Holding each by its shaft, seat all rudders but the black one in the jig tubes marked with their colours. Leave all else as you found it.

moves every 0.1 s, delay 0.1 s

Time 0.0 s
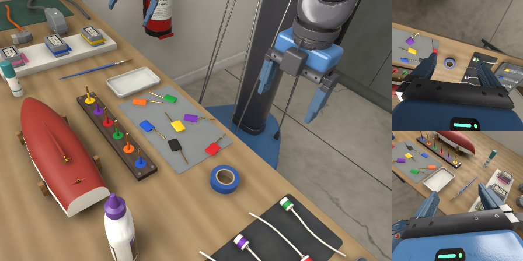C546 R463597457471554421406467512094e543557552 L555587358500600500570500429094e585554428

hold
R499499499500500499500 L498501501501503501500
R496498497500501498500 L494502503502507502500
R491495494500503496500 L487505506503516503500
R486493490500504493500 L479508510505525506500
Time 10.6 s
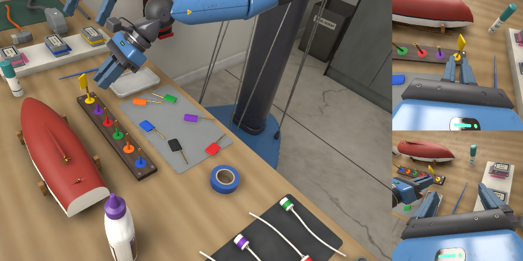C546 R437593440468564430409500542094e516570531 L454617402437567461442493581016e565564449

L519502509524479505500
L519501508529475506500
L520501508531474506500
L522501507531473505500
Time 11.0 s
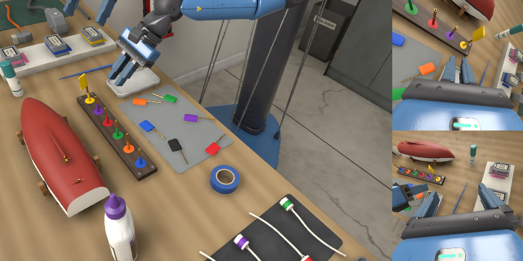C546 R437593440468564430409500542094e516570531 L463617406444577469421462548016e571566450

L523501507531473504500
L523500506530474505500
L523500505530475504500
L523501504530475503500
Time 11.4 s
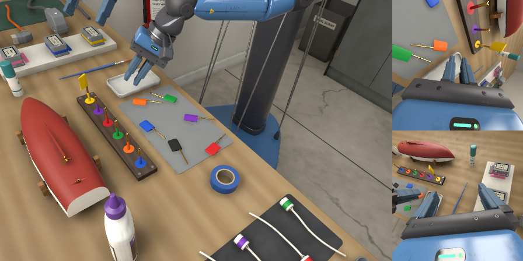C546 R437593440468564430409500542094e516570531 L473618408448584485416446492016e576567450

L523501503530475503500
L523501503530477502500
L521501502530478501500
L519503502530479501500
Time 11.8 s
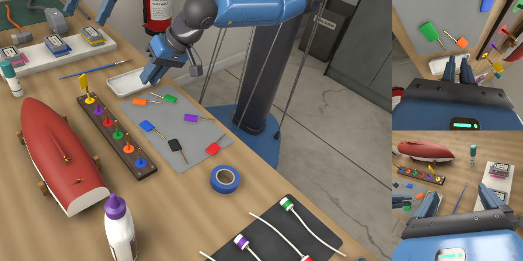C546 R437593440468564430409500542094e516570531 L483618410447585506431461440016e581569449

L515505501527481500500
L512506500523484500500
L508504499518488500500
L505503499514492500500
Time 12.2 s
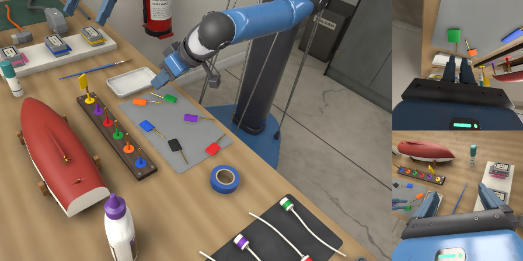C546 R437593440468564430409500542094e516570531 L490620410443579524453492412016e584569447

L503502500508495500500
L501502500504498499500
hold
L500500500500500500500
